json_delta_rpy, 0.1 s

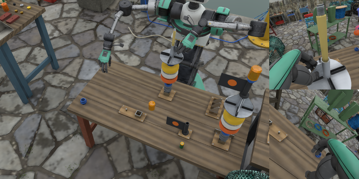R 612 -421 251, 0 0 -100, 100 9 0, 54, tips 15 12 125, 24 81 125, 6 82 126, -10 40 66, -22 39 59. L 457 34 457, 11 -44 -89, -99 -5 -9, 0, tips 15 -40 124, 24 -55 125, 7 -55 126, -10 -43 56, -22 -42 51. Base. Camera 1692 352 1523, -58 -30 -76, -44 90 -2

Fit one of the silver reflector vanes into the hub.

{"left": {"grip": 0.03, "thumb": {"thumb_x": -0.1, "thumb_y": 2.1, "thumb_z": 0.3}, "index": {"index_x": 0.2, "index_y": -1.7, "index_z": -0.2}, "middle": {"middle_x": 0.2, "middle_y": -1.7, "middle_z": 0.2}}}
